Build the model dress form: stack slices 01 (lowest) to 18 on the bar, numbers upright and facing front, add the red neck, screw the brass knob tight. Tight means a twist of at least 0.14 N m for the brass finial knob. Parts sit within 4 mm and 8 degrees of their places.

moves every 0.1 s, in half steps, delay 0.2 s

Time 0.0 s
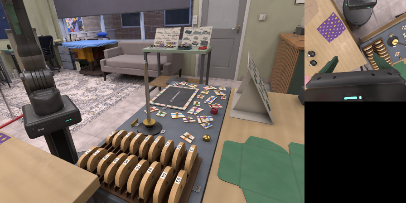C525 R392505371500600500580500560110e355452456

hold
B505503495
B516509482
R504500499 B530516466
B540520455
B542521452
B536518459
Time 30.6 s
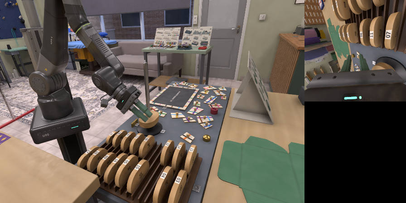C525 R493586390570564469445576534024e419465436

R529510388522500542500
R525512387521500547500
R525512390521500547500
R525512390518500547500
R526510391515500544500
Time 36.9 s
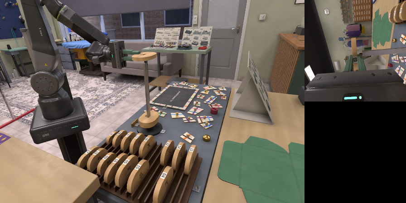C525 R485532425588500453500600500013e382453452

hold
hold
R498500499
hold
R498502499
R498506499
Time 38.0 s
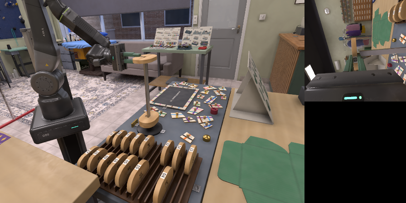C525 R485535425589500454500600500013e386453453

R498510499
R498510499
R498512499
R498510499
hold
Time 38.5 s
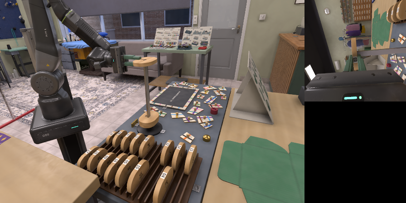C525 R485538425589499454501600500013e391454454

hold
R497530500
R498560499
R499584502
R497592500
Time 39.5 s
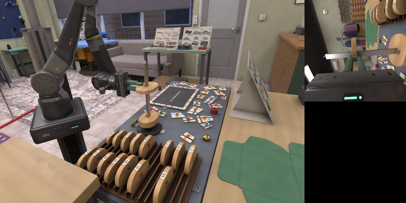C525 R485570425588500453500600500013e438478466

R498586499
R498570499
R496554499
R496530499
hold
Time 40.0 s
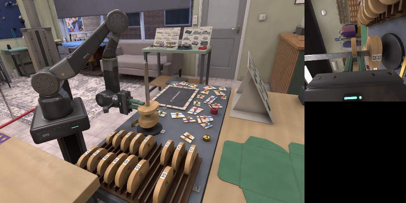C525 R485591425588500453500600500013e459503472

hold
R497498500500500500511
hold
hold
hold
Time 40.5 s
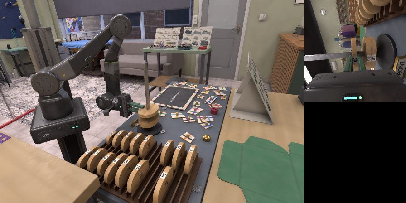C525 R485593425588500453500600500013e460505472

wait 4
R500498497
hold
hold
hold
R496502502
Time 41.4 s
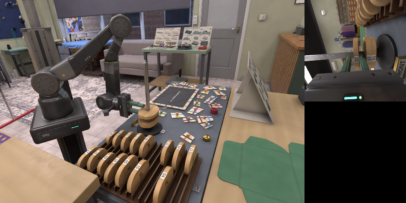C525 R485593425588500453500600500024e460505472

R492504504
R489504504
R488502505
R488502505
R489504504
R489504504
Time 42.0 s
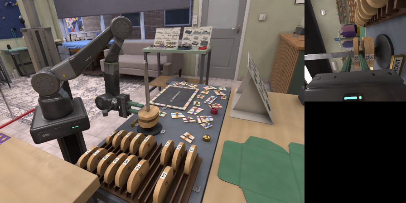C525 R483594426588500453500600500024e461507474

R488504505
R484500507
R482498509502500501500
R485490506509500508500
R487482500515498516500
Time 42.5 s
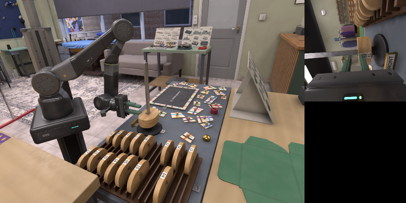C525 R480595428588500453500600500024e461510478

R485478487523500525500
R485480474527500533500
R489482454529500540500
R494484432529500543500
R508482413525498542500
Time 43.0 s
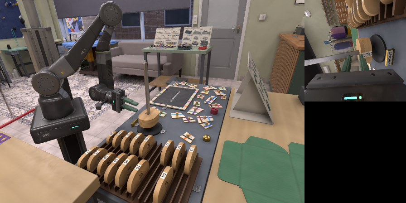C525 R476590425586527456479596518024e441480464

R523482399520496538500
R535484393518494534500
R540488395521494531500
R538492399523494532500
R537498400524494533500
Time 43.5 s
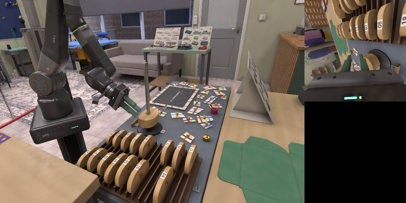C525 R482586400571562467448578534024e414462438

R536504399523498538500
R531510392523500543500
R528514393522502548500
R530512394522500548500
R528512395518500547500
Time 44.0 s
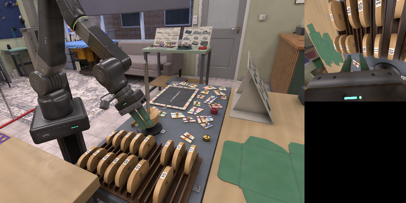C525 R493586372546588485425547546024e420469421

R527512394515498544500
R522512400510496537500
R515512411507496529500
R509516431504496519500
R506520450501496511500
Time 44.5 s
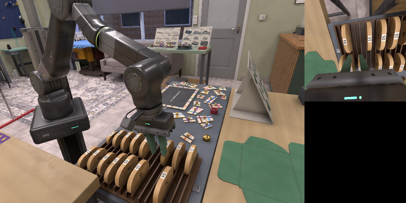C525 R500590344508600499413507549024e439491402

R500514472
hold
R497498500500500500500
hold
hold
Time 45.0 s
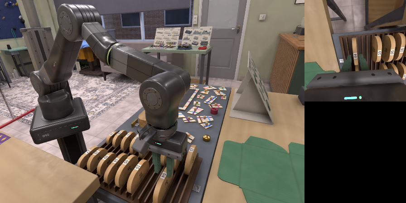C525 R501594334500600500412500547024e442499397

hold
hold
R497496503
hold
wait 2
R499514502
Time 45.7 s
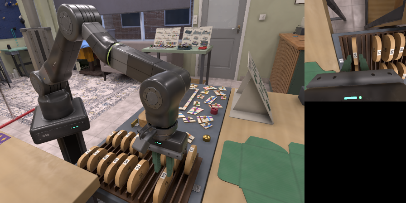C525 R501594335500600500412500547024e442499397

R497530500
R497534500
R497526500
R496514502
hold
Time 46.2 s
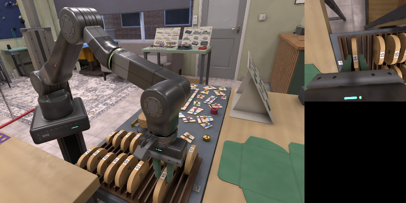C525 R501599334500600500412500547024e444501396

R499498502
hold
hold
hold
R497498500500500500476
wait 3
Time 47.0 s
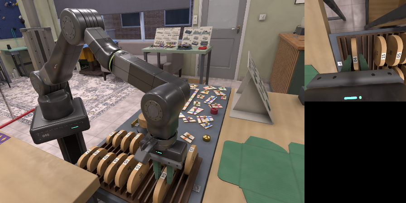C525 R501601335500600500412500547024e444502396

hold
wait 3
R497464500
R497430500
R497400500
R498392506498500496500
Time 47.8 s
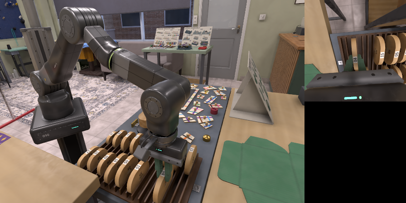C525 R501596334500600500412500547013e444501396

R495392525494498482500
R490402549489496467500
R487420568485496456500
R485438579483496452500
R484446586483498449500
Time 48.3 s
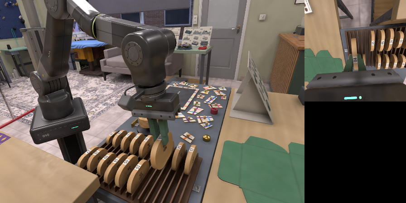C525 R500570341517598494412518545013e432483405

R481444591483498449500
R476438593482498450500
R476432593480498452500
R476426593480500452500
R476426590479500453500
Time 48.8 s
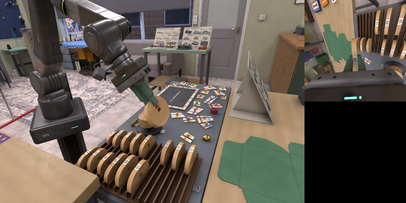C525 R496555365559578480430562536013e406460427

R477434583480500459500
R482442577483500465500
R485446576484502466500
R482446589481504463500
R477448604478508461500
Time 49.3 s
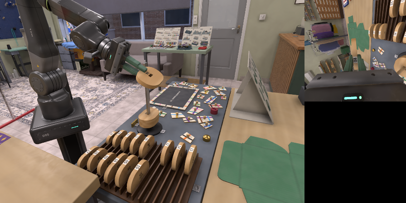C525 R490538387583546469460589523013e381453444

R478458612478510461500
R484472612479510463500
R493490601479508472500
R501506585484506481500
R505522556491502489500
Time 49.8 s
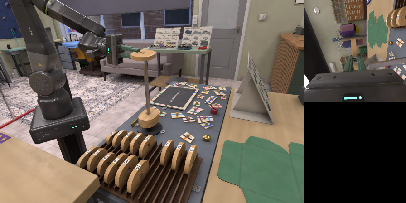C525 R485527415589509455493600506013e369452449

R505530528495500493500
R505520510
hold
hold
hold
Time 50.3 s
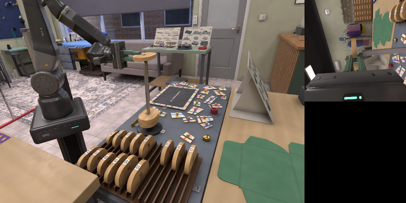C525 R485532425588500453500600500013e383453452

hold
hold
R500500497
R501502496
hold
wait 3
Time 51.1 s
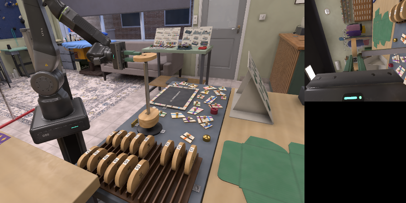C525 R486533425588500453500600500013e384453452

R498502499
R498506499
R498510499
R498512499
R498512499
R498510499
R497510500
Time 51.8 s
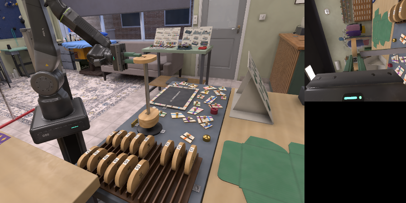C525 R486535425588500453500600500013e387453453

R497510500
R498510499
R500508497
R498506499
hold
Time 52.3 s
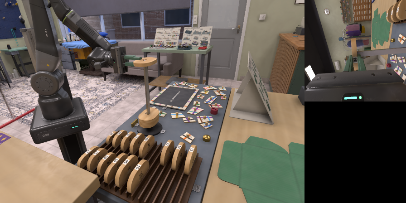C525 R485538425588500453500600500013e391454454

hold
R498534499
R498570499
R500598500499500502500
R500606500
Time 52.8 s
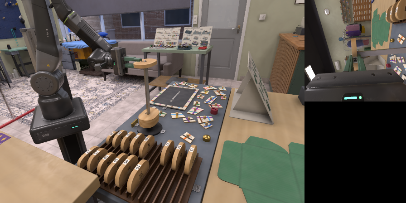C525 R485543425589500453500600500013e402457457

R498612499
R498610499
R498608499
R498602499
R498586499
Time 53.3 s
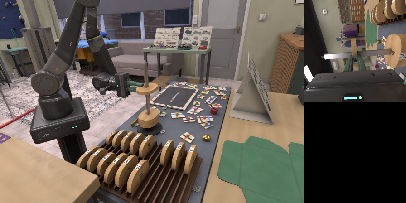C525 R486569425589500453500600500013e436476465

R498564499
R497536497
hold
hold
hold
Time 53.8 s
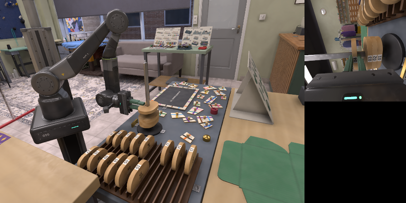C525 R485589425589500453500600500013e457501471

hold
hold
R500498500500500500511
hold
hold
hold
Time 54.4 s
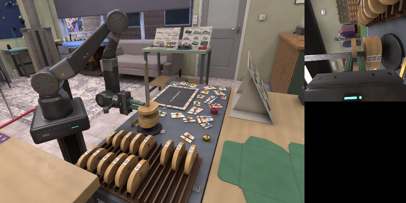C525 R485589425589500453500600500013e457500470

hold
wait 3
R494502500
R489502504
R488504505
R488504505
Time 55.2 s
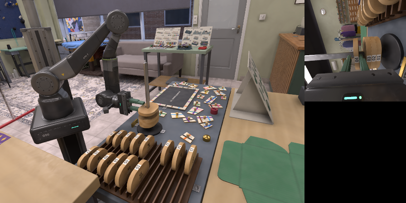C525 R485590425588500453500600500024e457501471

R489504504
R489502504
R489504504
R488504505
R488502505
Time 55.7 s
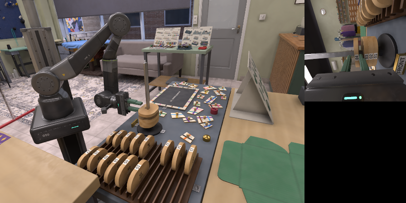C525 R482591426589500454500600500024e458503474

R488500505
R483490501503500503500
R478476495505500507500
R478464476511500518500
R481464455518500528500
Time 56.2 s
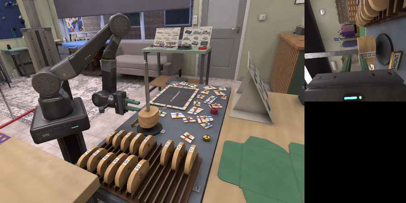C525 R478589427589503454497600502024e456501476

R482474435521500537500
R487490423525498542500
R494502411527498546500
R500510401528498547500
R502512392525498548500
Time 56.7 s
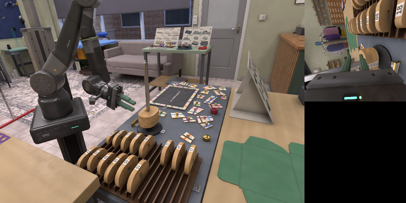C525 R475584412583536457469593518024e434473455

R501510391525498548500
R496506402523498543500
R495506420521498537500
R492508425520500538500
R489510420521502544500
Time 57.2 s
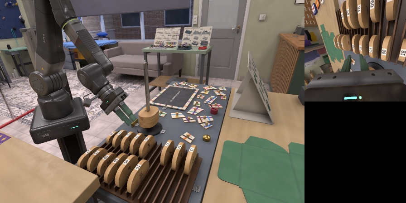C525 R476586383559576473433565536024e408461432

R486512415521502549500
R490512418521502549500
R495512422522500548500
R495514425522500542500
R494520432517500535500
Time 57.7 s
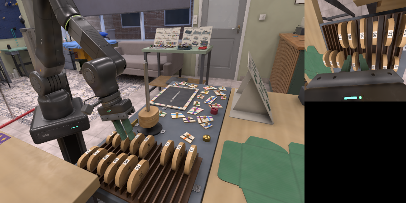C525 R474589364525596487415528545024e414465421

R494526448512500526500
R494524466507500516500
R496514483
R497502497502500501500
hold
